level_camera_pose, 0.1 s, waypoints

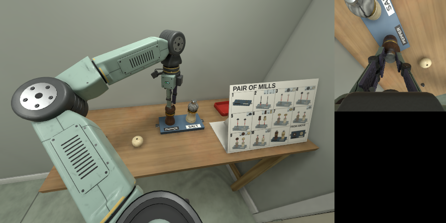R 14 319 432, 0 100 0, -35 0 -93, 24. Base. Head -9 41. Camera 1339, 0 66 75, 100 0 0
R504580358500600500465500407024 B500500500 E500500

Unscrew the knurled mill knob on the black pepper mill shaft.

R504580358500600500493500400016 E504497
